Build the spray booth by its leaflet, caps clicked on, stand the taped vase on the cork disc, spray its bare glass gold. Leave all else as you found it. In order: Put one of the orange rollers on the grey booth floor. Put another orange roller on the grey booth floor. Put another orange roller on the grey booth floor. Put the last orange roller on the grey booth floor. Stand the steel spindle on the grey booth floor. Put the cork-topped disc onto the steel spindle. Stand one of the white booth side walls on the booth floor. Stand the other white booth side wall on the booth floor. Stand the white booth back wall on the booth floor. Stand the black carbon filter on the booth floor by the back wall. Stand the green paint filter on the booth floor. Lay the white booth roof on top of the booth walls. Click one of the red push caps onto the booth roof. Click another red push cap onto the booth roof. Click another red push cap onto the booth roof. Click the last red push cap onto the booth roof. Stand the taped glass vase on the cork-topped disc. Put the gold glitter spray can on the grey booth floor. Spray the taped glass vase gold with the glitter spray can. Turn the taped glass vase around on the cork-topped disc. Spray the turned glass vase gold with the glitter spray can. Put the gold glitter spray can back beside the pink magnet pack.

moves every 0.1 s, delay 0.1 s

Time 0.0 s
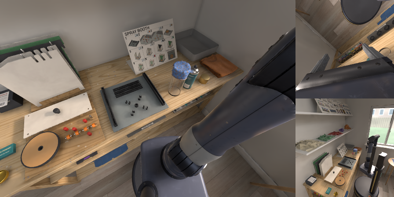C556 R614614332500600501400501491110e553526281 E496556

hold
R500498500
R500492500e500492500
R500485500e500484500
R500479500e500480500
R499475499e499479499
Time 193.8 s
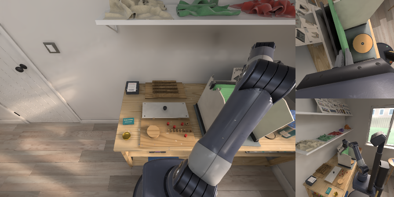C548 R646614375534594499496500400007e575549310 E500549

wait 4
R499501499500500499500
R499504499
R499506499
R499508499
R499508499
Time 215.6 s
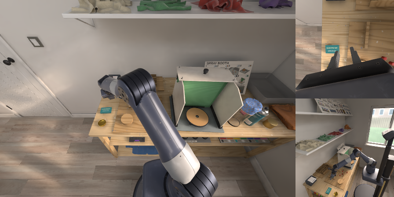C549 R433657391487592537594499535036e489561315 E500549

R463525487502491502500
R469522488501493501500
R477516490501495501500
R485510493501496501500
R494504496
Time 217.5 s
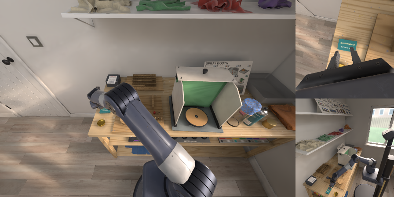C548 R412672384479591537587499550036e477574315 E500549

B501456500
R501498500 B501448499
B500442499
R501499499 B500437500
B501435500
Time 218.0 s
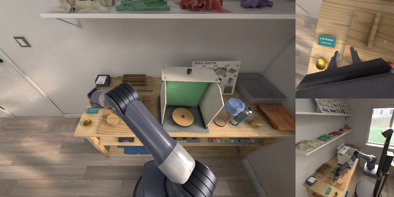C548 R412672384479591537587500550036e478574315 E500549

B501436499
B500440499
B500445500
B500453500
B500462499
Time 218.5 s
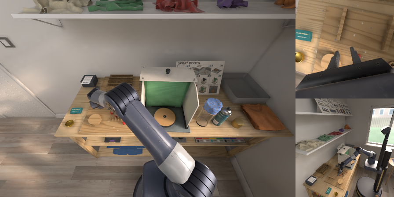C548 R411672384479591537587500550036e475574315 E500549

B500473499
B500484500
hold
hold
hold
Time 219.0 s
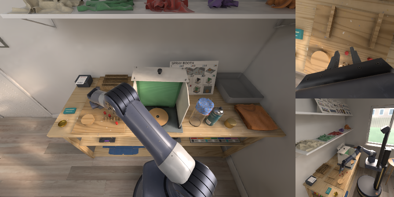C548 R412672384479591537587500550036e478574315 E500549

hold
hold
R501507499
R500515499
R500517499
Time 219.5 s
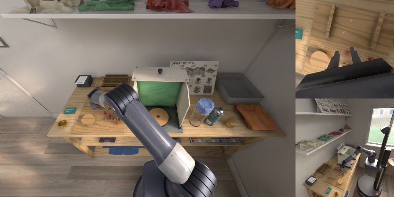C548 R412676384479591537587500550036e477576316 E500549

R501513500
R501507500
hold
hold
hold
R501499499
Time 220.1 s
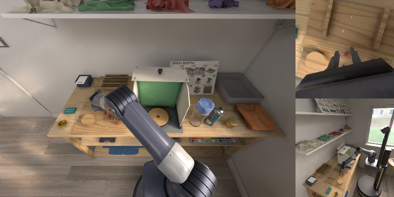C548 R411680384479591537587500550036e476578316 E500549

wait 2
R502506496
R503515493
R504520493
R504521495
R502518497
R501513498500500501500
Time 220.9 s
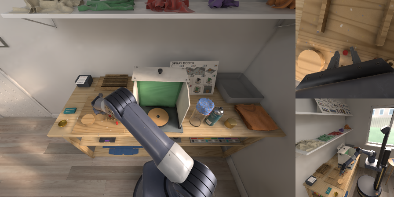C548 R413688382479591537587500550036e475582317 E500549

R501506499
hold
R501501500500500500464
hold
hold
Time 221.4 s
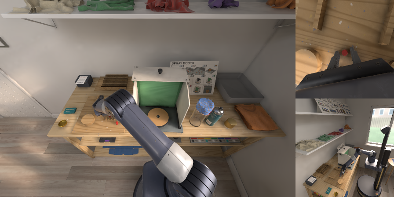C548 R413691382479591537587500550028e474584318 E500549

hold
hold
hold
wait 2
R501490499
R502479501
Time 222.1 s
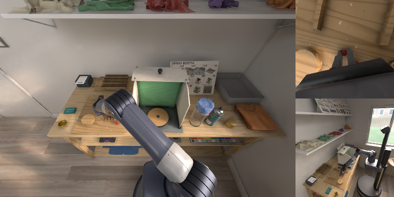C548 R413691382479591537587500550017e474584318 E500549

R507466509500501500500
R514459517501503500500
R519457522501504501500
R523458525501504501500
R526459526502504500500
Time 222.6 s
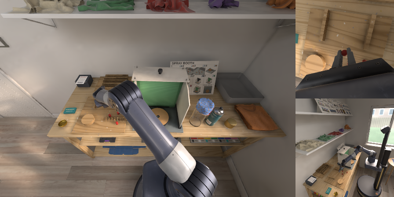C548 R419672390479590538589500546017e480573317 E500549

R528461526502505500500
R530460525501506501500
R531461524501505501500
R531460522501505500500
R530459521501506499500
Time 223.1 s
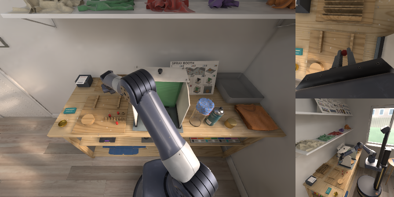C549 R435650404482589542593500538017e492563319 E500549

R530459519501506499500
R531458517501506499500
R530457515500507499500
R530455514499508499500
R532457511499508499500
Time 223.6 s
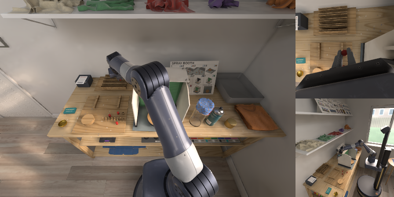C548 R451627414489589545597499526017e501555318 E500549

R533459508499509499500
R536463506498509499500
R537469503498509500500
R537479501499509501500
R535485499499509501500
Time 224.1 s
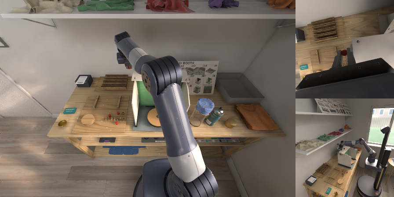C549 R470607418497590543600499510017e509550317 E500549

R528491498499507501500
R520495498500505501500
R511498499
R505499499
hold
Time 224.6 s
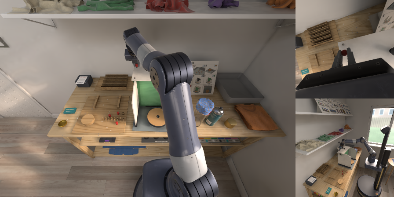C549 R481604418499590543600501500017e515546315 E500549

hold
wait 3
R499500507
R498502516
R499505516
R500506511500500500500
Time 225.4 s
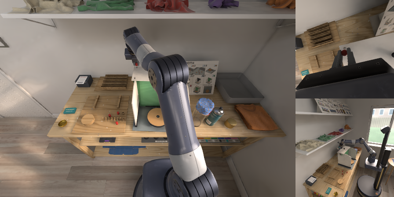C549 R480605422500591542600500500017e514550319 E500549

R500508505
R501510500
R502509498
R502507499
R501507499
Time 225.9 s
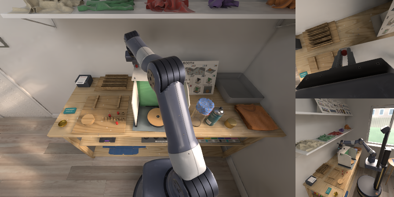C549 R480610424500591542600500500017e513553322 E500549

R501507499
R501506499
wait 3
R501506499
hold
hold
R501504500
R501501500
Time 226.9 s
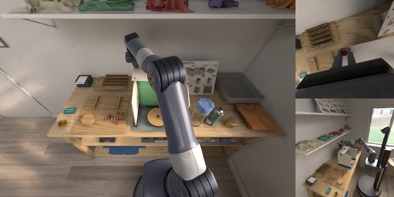C548 R480612425500590543600500500017e513553322 E500549

R501498500
R501496500
hold
R501495499
hold
hold
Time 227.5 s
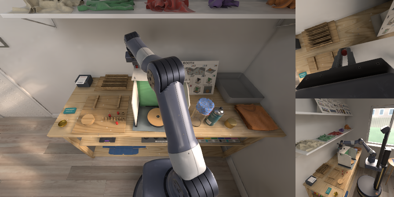C549 R480611424500591542600500500017e513553322 E500549

R501496499501500501517
hold
R501498498500500500500
hold
hold
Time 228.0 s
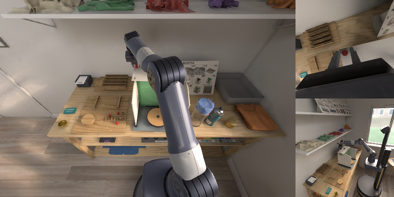C549 R480610425500590543600500500034e513553322 E500549

hold
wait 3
R501500498
hold
hold
hold
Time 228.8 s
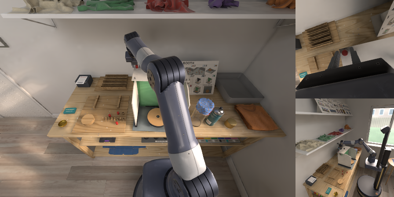C549 R480611424500591542600500500034e513553322 E500549

R501489499
R500480498
R492478491498500501500
R482484482497499501503
R473496475496498501500
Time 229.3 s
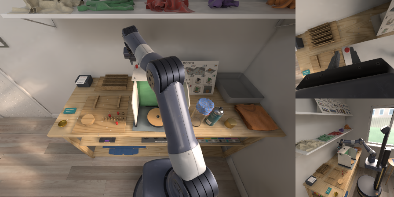C549 R477604422499591541600501501034e512552321 E500549

R470510470495497500500
R471519470496495499500
R475523473497494499500
R479528475497494499500
R480534476497493499500
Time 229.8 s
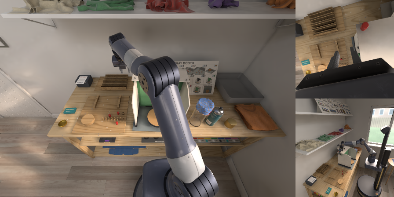C548 R461612408497594534600500509037e507550315 E500549

R480539478498494499500
R481542481498495499500
R483544483498496500500
R485544484499496500500
R486544485499497500500
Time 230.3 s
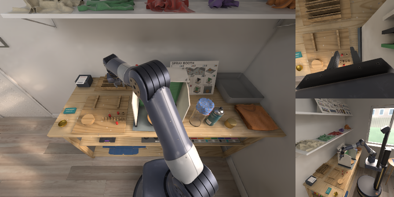C549 R451635397496595530598499519037e501552314 E500549

R486544485499497500500
R487546484498497500500
R488546483
R490545482499498501500
R491544482499498501500
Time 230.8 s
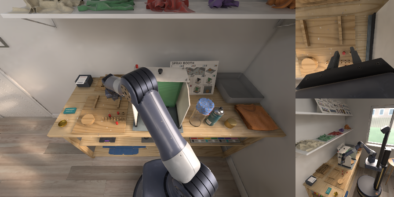C549 R443661389495596527597499523037e493560317 E500549

R493538484499499501500
R495532485499499500500
R497523488499499500500
R498514492
R500507495500499501500
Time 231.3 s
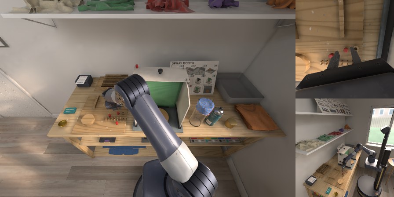C548 R439679381494597525597500526037e487568319 E500549

hold
hold
R501499500
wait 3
R500499500
hold
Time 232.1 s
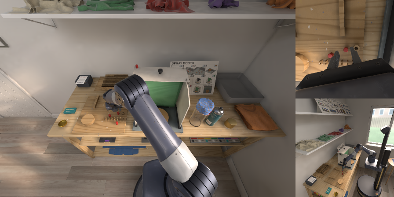C548 R439681381493597525596500526037e486568319 E500549

R501499500
hold
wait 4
R501506499
R502514498
R502519498
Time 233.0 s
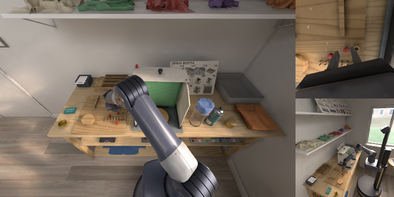C548 R439683381493597525596500526037e486569319 E500549

R502519499
R501516500
R501512499
R501509499500500500463
hold
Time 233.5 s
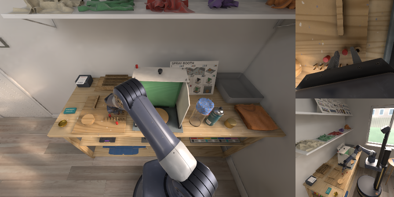C548 R439690382494596526596499526036e483574322 E500549

hold
hold
hold
hold
hold
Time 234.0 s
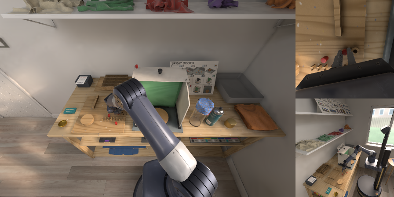C548 R439690382494596526596499526017e483574322 E500549

hold
R498498499
R497486501
R498467505
R499454506500501500500
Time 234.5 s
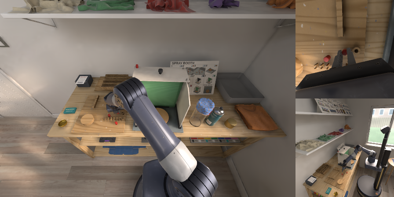C549 R439683382493597525596500526017e485570320 E500549

R501448505
R502446505500501500500
R505446505500501500500
R508446505500501500500
R511448505499502500500
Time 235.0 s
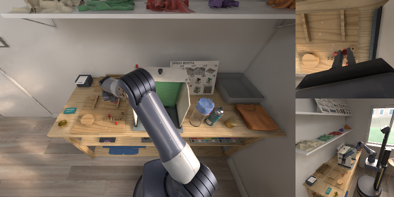C548 R440657385493596525597500525017e491560315 E500549

R514449505499502500500
R518450505499502501500
R521450505499503501500
R525453507499503501500
R528455508499503501500
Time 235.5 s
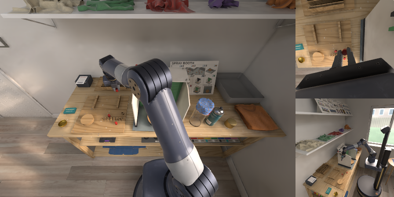C548 R450626389493597524598502520017e503547309 E500549

R532459509499504501500
R534463511499504501500
R535468511499504501500
R534472509499504501500
R535475508499504500500
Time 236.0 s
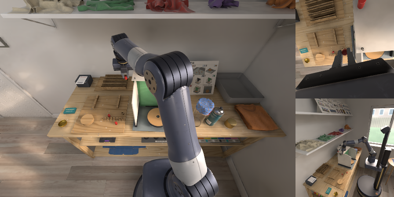C548 R466608394492597523599505513017e511542308 E500549

R539475510499505500500
R543478510499506500500
R548480511499507499500
R552486511499508498500
R553492512499509497500
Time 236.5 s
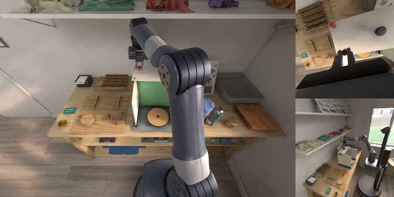C548 R493596401496598521600504500017e522540308 E500549

R553498513499510496500
R554502513498511496500
R552505512499511497500
R551507511500511498500
R549507511501511498500
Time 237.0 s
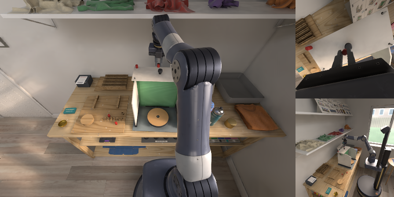C549 R521598408505598519598499480017e530542314 E500549

R550507511502512498500
R551508510502513499500
R550508509503513500500
R546508508503512500500
R539507506503510500500
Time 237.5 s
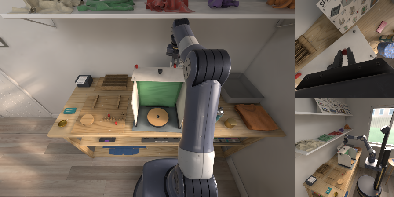C549 R546602414511597521591499459017e538544317 E500549

R529505504503507500500
R519503501502505500500
R510501499
hold
hold
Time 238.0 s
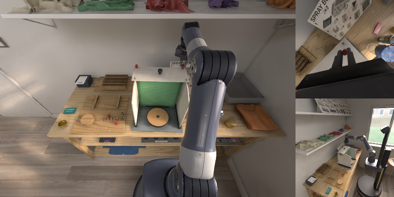C549 R557604416512597522587500450017e543545319 E500549

hold
hold
hold
hold
R500499498
hold
hold
R500500499
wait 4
R505497506
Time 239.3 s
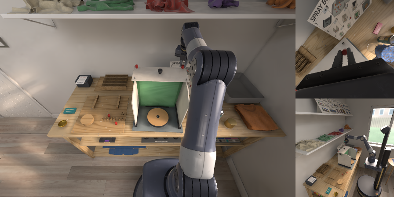C549 R557604416512597522587500451017e543545318 E500549

R509497513
R508501512
R505504508
R503507503
R501510500
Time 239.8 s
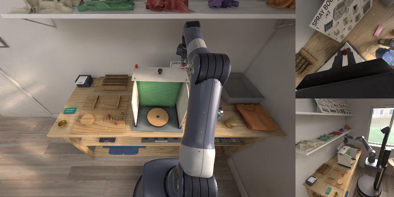C549 R560606421512597522587500451017e544550324 E500549

R500509498
R500508499501500500500
R500508499
R500506499
R500505499
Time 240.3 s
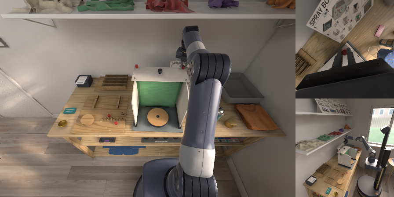C548 R560610421513596523587501451017e544550324 E500549

hold
hold
hold
R501506500
hold
R500507500
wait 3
R501504500
R501501500
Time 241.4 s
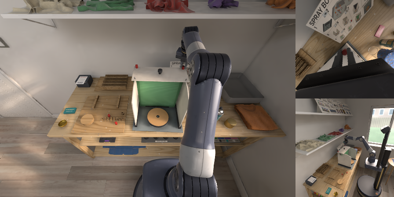C548 R560610421513596523587500451017e544550324 E500549

R500498500
R500496500
hold
R500496499
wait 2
R500496499500500500517
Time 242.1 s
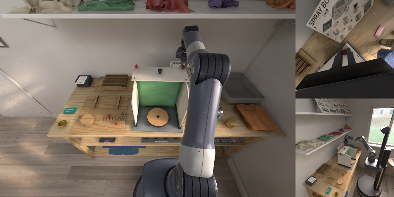C549 R560610421513597522587500451017e544550324 E500549

hold
hold
hold
hold
hold
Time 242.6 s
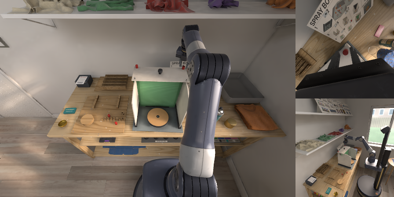C549 R560609421513597522587500451034e544550324 E500549

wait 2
R500488498
R498478495500500500503
R486478482500498500500
R474485469499496500500
R469493459498496500500
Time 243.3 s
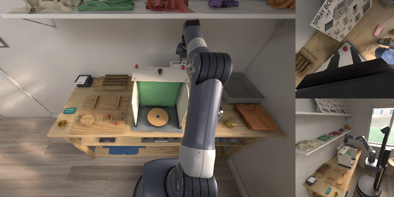C549 R557602418512597522587500452037e543547320 E500549

R470502455498496500500
R472508452498495500500
R475511452498495500500
R476513454498496500500
R476515459498496500500
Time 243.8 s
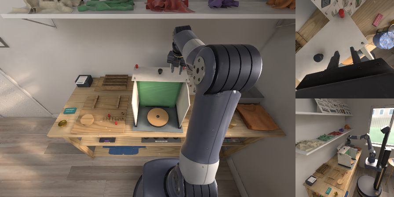C548 R540605391511597520592498460037e536531295 E500549

R475517461498495500500
R473519462498495501500
R470520464498495501500
R467522465498495501500
R464523467497495501500
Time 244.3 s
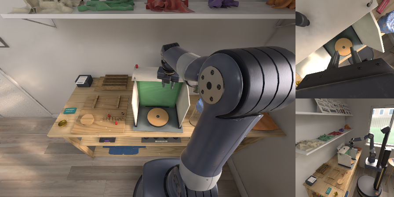C548 R524615371509598518595497469037e534528282 E500549

R463523469497495501500
R461524471498495501500
R460524473498495501500
R458523473498494501500
R458522475498494501500
